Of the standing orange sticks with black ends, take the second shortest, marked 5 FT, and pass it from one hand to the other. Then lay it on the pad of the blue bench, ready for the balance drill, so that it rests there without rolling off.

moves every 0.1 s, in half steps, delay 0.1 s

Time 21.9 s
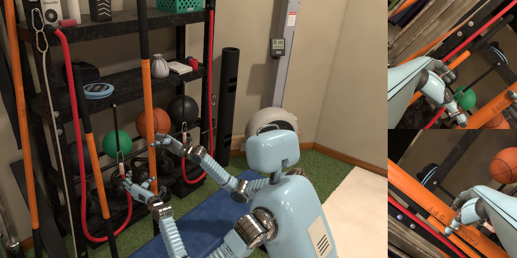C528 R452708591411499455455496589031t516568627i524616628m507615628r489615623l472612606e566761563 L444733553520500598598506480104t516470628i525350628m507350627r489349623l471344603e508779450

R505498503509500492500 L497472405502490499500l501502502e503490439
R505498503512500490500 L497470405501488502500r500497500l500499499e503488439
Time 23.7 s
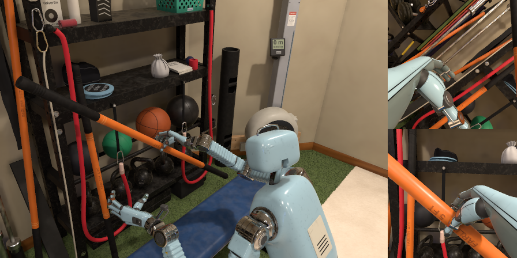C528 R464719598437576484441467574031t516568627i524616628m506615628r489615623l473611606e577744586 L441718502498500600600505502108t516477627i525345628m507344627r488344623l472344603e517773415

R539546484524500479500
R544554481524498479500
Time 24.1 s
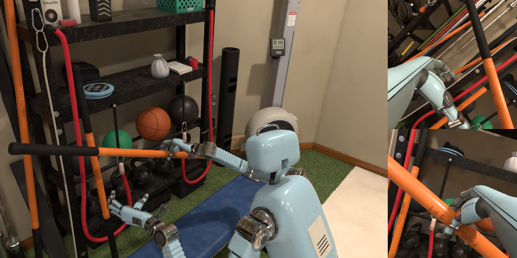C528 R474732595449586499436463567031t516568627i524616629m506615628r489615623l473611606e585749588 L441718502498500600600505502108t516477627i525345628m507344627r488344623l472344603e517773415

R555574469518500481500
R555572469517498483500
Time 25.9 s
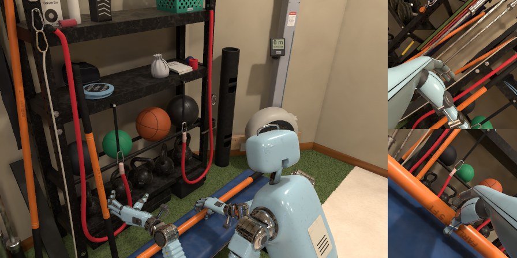C528 R521799562479596517424473559031t517568627i524616629m506615628r489615623l473611606e621776575 L441718502498500600600505502108t516477627i525345628m507344627r488344623l472344603e518773415

R515516487500500497500t500519496i500481495l500499500
R509510492e497496505
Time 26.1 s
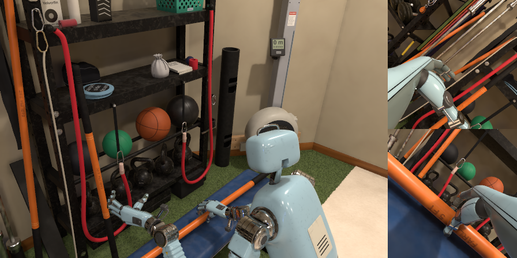C528 R523801560480596517424474559031t517568627i524616629m506615628r489615623l473611606e624778573 L441718502498500600600505502108t516477627i525345628m507344627r488344623l472344603e518773415

R505506496499500498500
R502500499
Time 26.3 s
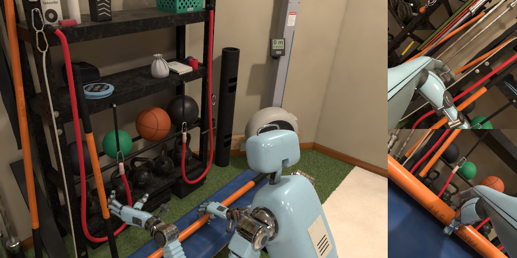C528 R524803559480597517423474559031t517568627i525615628m506614628r489615623l473611606e624778573 L441718502498500600600505502108t516477627i525345628m507344627r488344623l472344603e518773415

hold
hold
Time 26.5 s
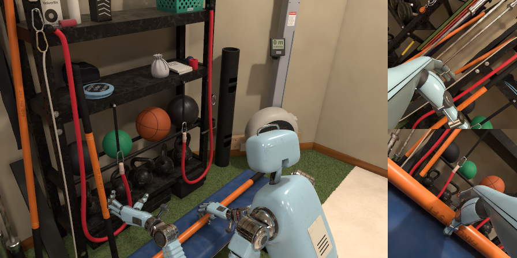C528 R524803559481597516423475559031t516568627i526615628m506614628r489615623l473611606e624778573 L441718502498500600600505502108t516477627i525345628m507344627r488344623l472344603e518773415

hold
hold
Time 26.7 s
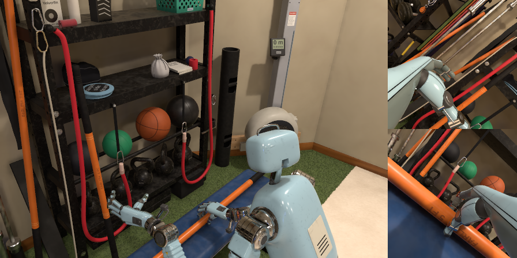C528 R524803559481597516423475559031t516568627i526615628m506614628r489615623l473611606e624778573 L441718502498500600600505502108t516477627i525345628m507344627r488344623l472344603e518773415

R500496500 L502502499
R500494500 L500504500
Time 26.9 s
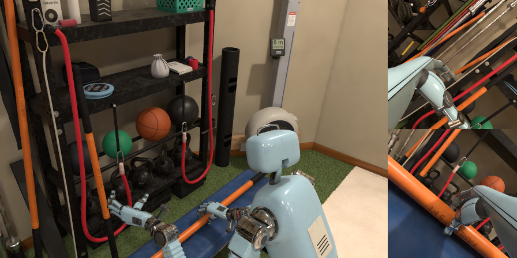C528 R524803559481597516423475559031t516568627i526615628m506614628r489615623l473611606e624778573 L441718502498500600600505502108t516477627i525345628m507344627r488344623l472344603e518773415

hold
hold
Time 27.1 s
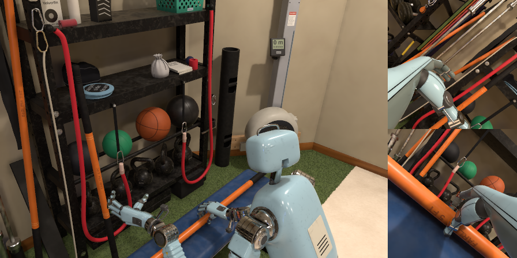C528 R524802559481597516423475559031t516568627i526615628m506614628r489615623l473611606e624778573 L441718502498500600600505502108t516477627i525345628m507344627r488344623l472344603e518773415

R500498500
hold
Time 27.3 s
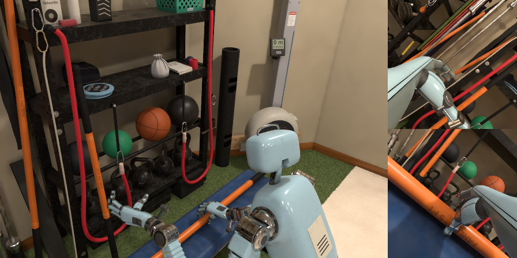C528 R524802559481597516423475559031t516568627i526615628m506614628r489615623l473611606e624777574 L441718502498500600600505502108t516477627i525345628m507344627r488344623l472344603e518774415

R500500500
R500504500
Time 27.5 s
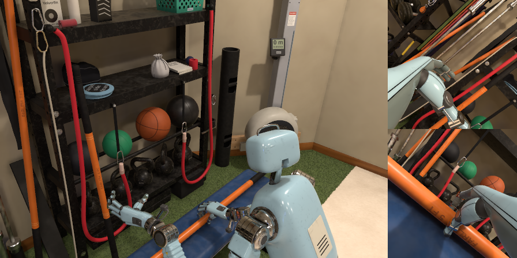C528 R523802559481597516423475559031t516568627i526615628m506614628r489615623l473611606e624777574 L441718502498500600600505502108t516477627i525345628m507344627r488344623l472344603e518774415

R502508499
R502510499
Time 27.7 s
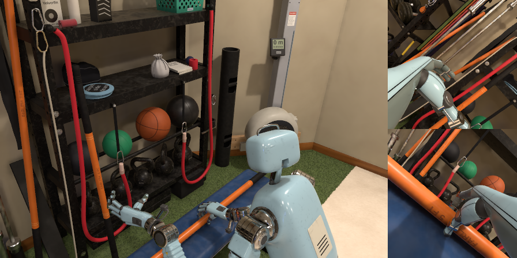C528 R523803559481597516423475559031t516568627i526615628m506614628r489615623l473611606e624778573 L441718502498500600600505502108t516477627i525345628m507344627r488344623l472344603e518774415

R500510500
R500508500
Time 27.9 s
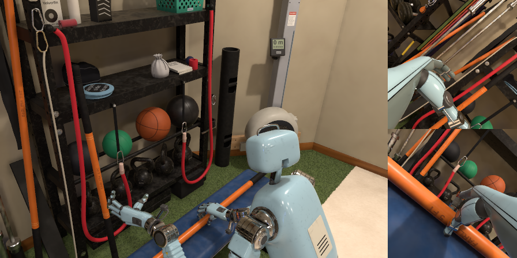C528 R524805559481597516423475559031t516568627i526615628m506614628r489615623l473611606e624778573 L441718502498500600600505502108t516477627i525345628m507344627r488344623l472344603e518774415

R502510499
R502514499
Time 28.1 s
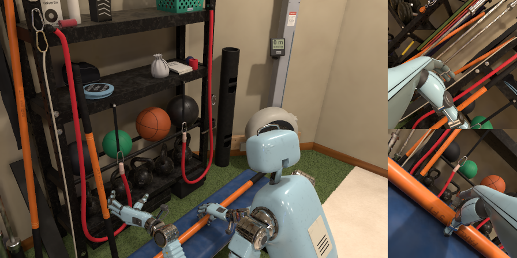C528 R523805559481597516423475559030t516568627i526615628m506614628r489615623l473611606e625778573 L441718502498500600600505502108t516477627i525345628m507344627r488344623l472344603e518773415

R502520499
R500502500t502519495i498482495l500498500
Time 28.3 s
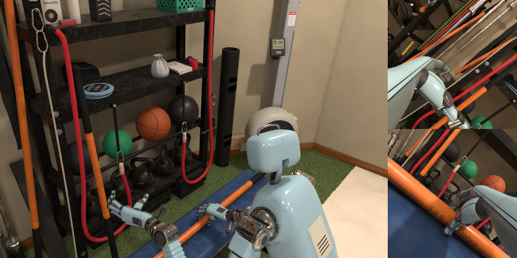C528 R523805559481597516423475559031t515568627i526615628m506614628r489615623l473611606e625778573 L441718502498500600600505502108t516477627i525345628m507344627r488344623l472344603e518773415

hold
hold
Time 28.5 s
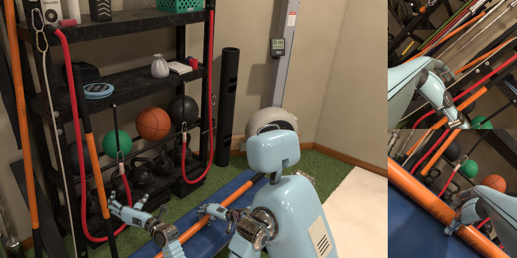C528 R523805559482597516423476559031t516567627i525615628m506614628r489615623l473611606e624778573 L441718502498500600600505502108t516477627i525345628m507344627r488344623l472344603e518774415

R502502499
hold
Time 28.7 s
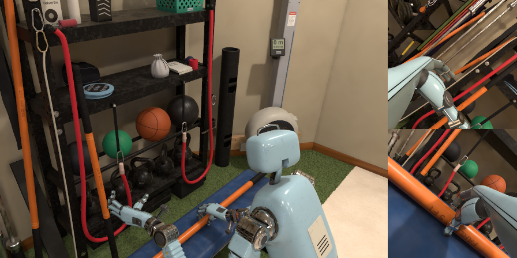C528 R523805559481597516423475559031t516567627i525615628m506615628r489615623l473610606e624778573 L441718502498500600600505502108t516477627i525345628m507344627r488344623l472344603e518774415

hold
Rt501511498i499489498m500493498r500497500l500499500
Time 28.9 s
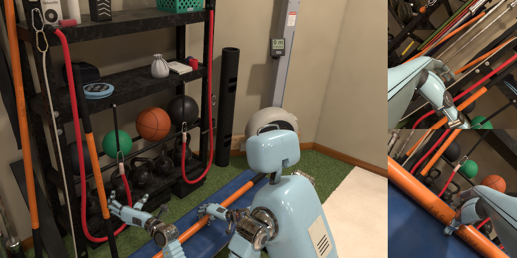C528 R523805559481597516423475559031t516568627i525616628m506615628r489615623l473610606e625778573 L441718502498500600600505502108t516477627i525345628m507344627r489344623l472344603e518774415

R502500499t500501500i500499500m500499500r500499500l500499500
Rt500498500i500502500m500502500r500502500l500502500
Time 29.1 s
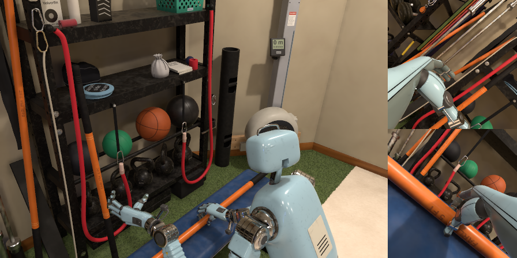C528 R523805559481597516423475559032t516567627i525616628m506615628r489616623l473610606e625778573 L441718502498500600600505502108t516477627i525345628m507344627r488344623l472344603e518774415

Rt500496501i500504500m500504500r500504500l500504500
Rt500489501i500508499m500508499r500508500l500515500
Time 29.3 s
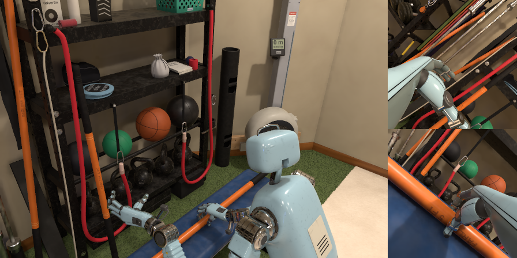C528 R524805559481597516423475559037t516565627i525619628m506618629r489617623l473612606e625778572 L441718502498500600600505502108t516477627i525345628m507344627r488344623l472344603e518774415

Rt500479501i500517499m500517499r500515500l500519500
Rt500478500i500511499m500511499r500511499
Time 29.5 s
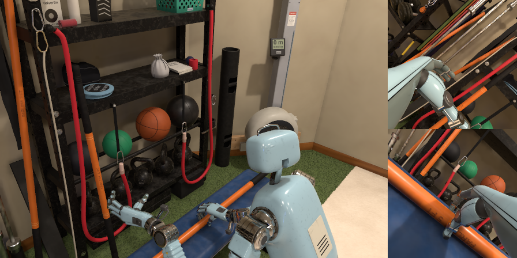C528 R523804559481597516423475559046t516560628i525623628m506622628r489622623l473621607e625778572 L441718501498500600600505502108t516477627i525345628m507344627r488344623l472344603e518774415

Rt500482499i500504499r500506499l500507500
Rt500488499l500504500
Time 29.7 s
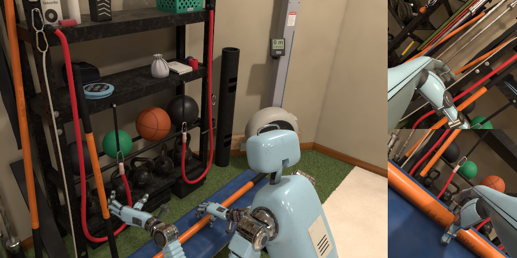C528 R523804559480597516423475559068t516547628i525632628m506631628r489631623l473631606e624778573 L441718501498500600600505502108t516477627i525345628m507344627r488344623l472344603e518773415

Rm500499500
Rt500496499
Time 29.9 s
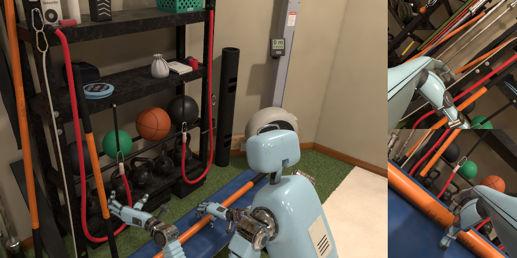C528 R523804559481597516423475559072t516542628i525631627m506631627r489631622l473633606e624778573 L441718501498500600600505502108t516477627i525345628m507344627r488344623l472344603e518774415

Rt500498499
Rt501500499
Rt501501500
Rt501501500
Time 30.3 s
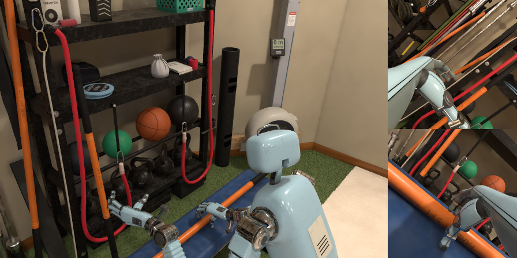C528 R523804559481597516423475559072t516542627i525631627m506630628r489631622l473634606e624778573 L441718501498500600600505502108t516477627i525345628m507344627r488344623l472344603e518774415

Rt500501500
Rt500502500
Rt500502500
Rt500503500
hold
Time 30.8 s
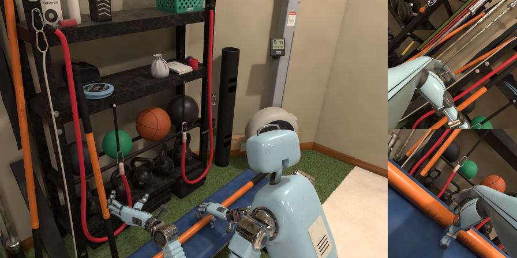C528 R524804559481597516423475559067t516547628i525631627m506630628r489631622l473634606e624778573 L441718502498500600600505502108t516477627i525345628m507344627r488344623l472344603e518774415

Rt500503500
R500508503
hold
R500506503t501501500
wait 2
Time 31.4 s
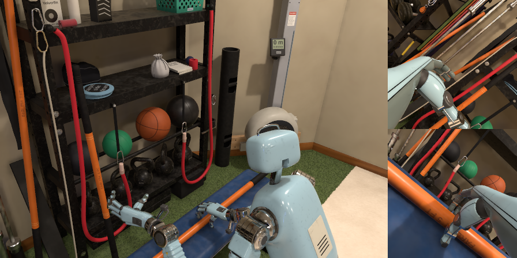C528 R524804559481597516423475559066t516548628i525631627m506630628r489631622l473634606e625778573 L441718502498500600600505502108t516477627i525345628m507344627r488344623l472344603e518774415

R501498502
R500484500
R500464500
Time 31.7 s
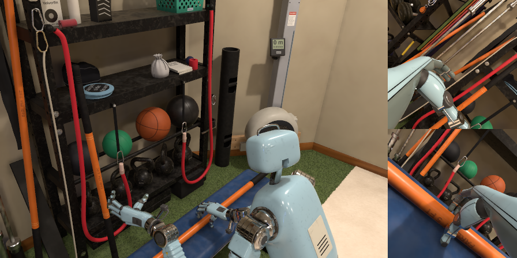C528 R524803559481597516423475559066t517548628i525631627m506630628r489631622l473634606e624778573 L441718502498500600600505502108t516477627i525345628m507344627r488344623l472344603e518774415

R502444499t499499500e476486518
R499430508501500502500t499489499i500510500m500510500r500510500l500510500e468480525
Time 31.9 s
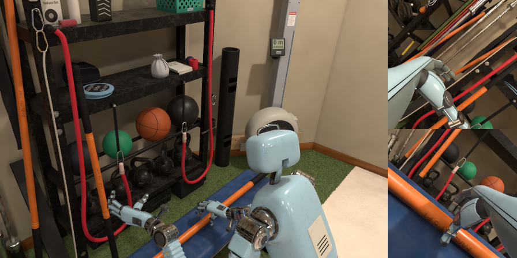C528 R524798559481597516423475559066t517549628i525631627m506630628r489631622l473634606e623777574 L441718502498500600600505502108t516477627i525345628m507344627r488344623l472344603e518773415

R494420526503502503500t499482500i500522500m500522499r500522500l499523496e467472532
R488420547504502505500t500479499i499519500m500523499r500519500
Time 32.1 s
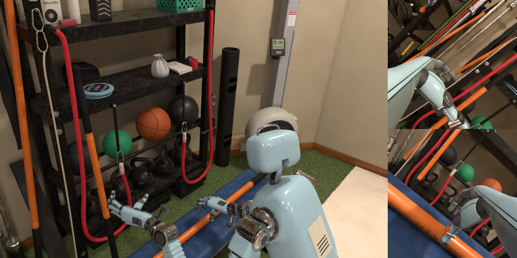C528 R524792560480597517423474559070t516546628i525633627m506632628r489633622l473637607e621776575 L441718502498500600600505502108t516477627i525345628m507344627r488344623l472344603e518774415

R484426564504504505500t500483499i499512500
R482436574505506506500t500489498i500505500m500505500r500506500l501500500
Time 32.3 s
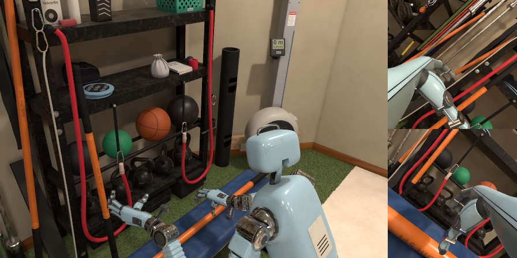C528 R522782565479596518424472559101t516533628i525650628m506650627r489650623l472656603e619772579 L441718502498500600600505502108t516477627i525345628m507344627r488344623l472344603e518773415

R481440579505506509500r500504500e494452542
R482446577505504509500e497452539
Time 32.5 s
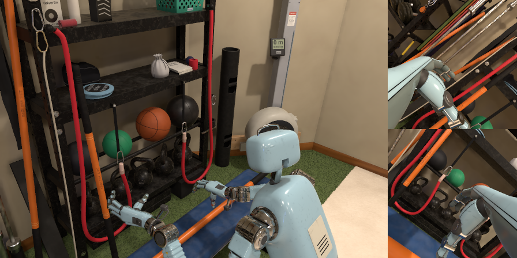C528 R520775573478595520426470560108t516524627i525654628m506655627r489653623l472656602e618768583 L441718502498500600600505502108t516477627i525345628m507344627r488344623l472344603e518773415

R485454566504504507500e498458531
R489464552505504506500
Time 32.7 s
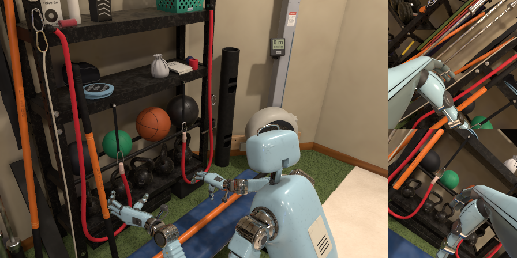C528 R518769581475594521428467561108t516522626i525655627m506655627r489656623l473656603e619764587 L441718502498500600600505502108t516477627i525345628m507344627r489344623l472344603e518774415

R492476536504504505500t500499500
R494488521
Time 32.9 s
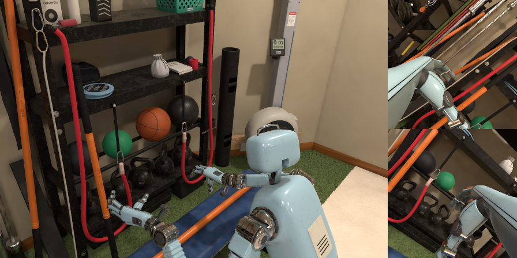C528 R516764588473593524430464562108t516524627i525655627m506655627r489656623l473656603e619760590 L441718502498500600600505502108t516477627i525345628m507344627r488344623l472344603e518773415

R497496508
hold
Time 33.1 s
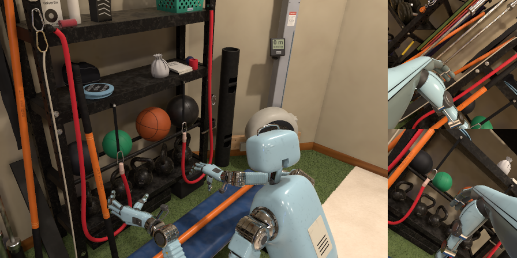C528 R516762590473593524430464562108t516523627i525655627m506655627r489656623l473656603e619759590 L441718502498500600600505502108t516477627i525345628m507344627r488344623l472344603e518773415

hold
hold
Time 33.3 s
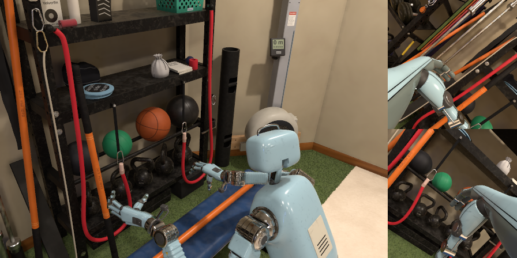C528 R516762590473593524430464562108t516523627i525655627m506655627r489656623l473656603e619760590 L441718502498500600600505502108t516477627i525345628m507344627r488344623l472344603e518774415

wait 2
R500506500
R500508500
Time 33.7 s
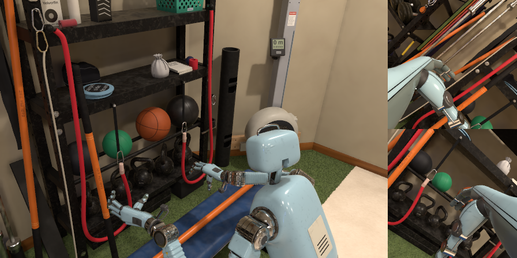C528 R516762590473593524430464562108t516523627i525655627m506655627r489656623l473656603e619760590 L441718502498500600600505502108t516477627i525345628m507344627r488344623l472344603e518773415

hold
hold
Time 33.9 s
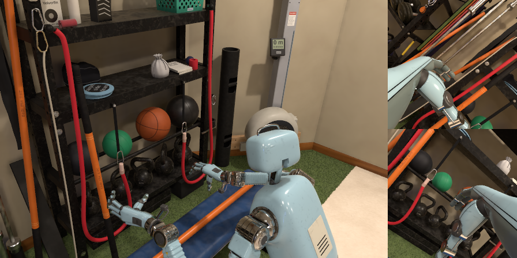C528 R515763590473593524430464562108t516523627i525655627m506655627r489656623l473656603e619760590 L441718502498500600600505502108t516477627i525345628m507344627r488344623l472344603e518773415

hold
hold
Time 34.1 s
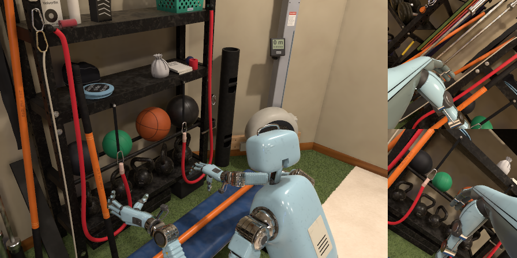C528 R515763590473593524430464562108t516523627i525655627m506655627r489656623l473656603e619760590 L441718502498500600600505502108t516477627i525345628m507344627r488344623l472344603e518773415

hold
hold
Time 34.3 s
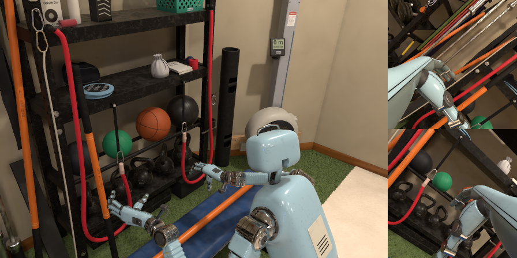C528 R515763590473593524430464562108t516523627i525655627m506655627r489656623l473656603e619760590 L441718502498500600600505502108t516477627i525345628m507344627r488344623l472344603e518773415

hold
hold
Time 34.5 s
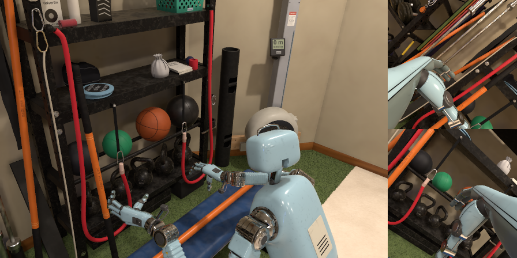C528 R515763590473593524430464562108t516523627i525655627m506655627r489656623l473656603e619760590 L441718502498500600600505502108t516477627i525345628m507344627r488344623l472344603e518773415

hold
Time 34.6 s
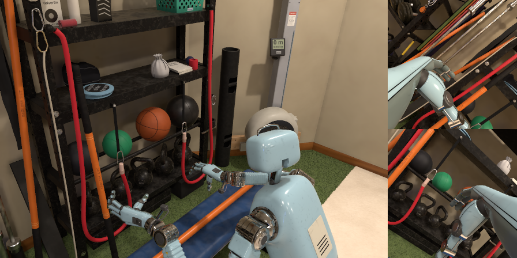C528 R515763590473593524430464562108t516523627i525655627m506655627r489656623l473656603e619760590 L441718502498500600600505502108t516477627i525345628m507344627r488344623l472344603e518773415

hold
hold
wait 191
done
